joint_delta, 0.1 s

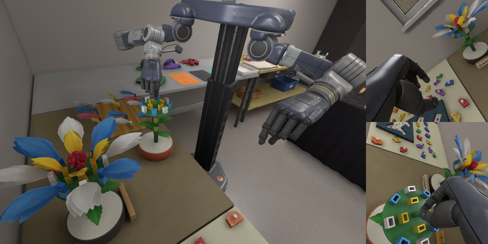R joints 45 78 -80 117 63 -72 32, 435 -65 293, 0 0 -100, 78 63 0, 0, tips 15 42 124, 17 52 126, 7 44 73, -10 40 64, -21 39 58. L joints 87 82 -77 92 107 -51 -28, 523 379 366, 31 -15 -94, -84 41 -35, 19, tips 15 -23 125, 15 -71 126, 7 -44 74, -10 -40 66, -21 -39 59. Torso joints 679. Base. Camera 925 376 625, -70 -43 -57, -57 82 9

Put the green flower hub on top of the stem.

R507483481497486515483500t501506498i501493498m500500497r500500497l501500497 L499500500499500500500499t500500500i500500500m500500500r500500500l500500500
